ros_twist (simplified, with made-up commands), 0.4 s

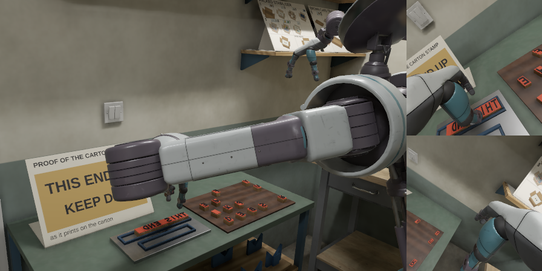R 562 -387 1368, 0 0 -100, 100 0 0, 119, tips 21 -14 152, 30 130 154, 6 130 155. L 637 251 922, 1 0 -100, -100 1 -1, 29, tips 21 -24 153, 22 -93 155, 9 -54 92. Base. Camera -314 978 1500, 72 -65 -26, -66 -75 4

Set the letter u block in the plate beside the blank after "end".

right_twist: {linear: {x: 0.000, y: 0.000, z: 0.000}, angular: {x: 0.00, y: 0.00, z: 0.00}}
right_gripper: {position: 0.119}
right_thumb: {thumb_x: 0.000, thumb_y: 0.000, thumb_z: 0.000}
right_index: {index_x: 0.000, index_y: 0.000, index_z: 0.000}
right_middle: {middle_x: 0.000, middle_y: 0.000, middle_z: 0.000}
left_twist: {linear: {x: 0.004, y: -0.273, z: 0.010}, angular: {x: 0.00, y: 0.00, z: -0.08}}
left_gripper: {position: 0.029}
left_thumb: {thumb_x: 0.000, thumb_y: 0.000, thumb_z: 0.000}
left_index: {index_x: 0.000, index_y: 0.000, index_z: 0.000}
left_middle: {middle_x: 0.000, middle_y: 0.000, middle_z: 0.000}
cmd_vel: {linear: {x: 0.000, y: 0.000}, angular: {z: 0.000}}
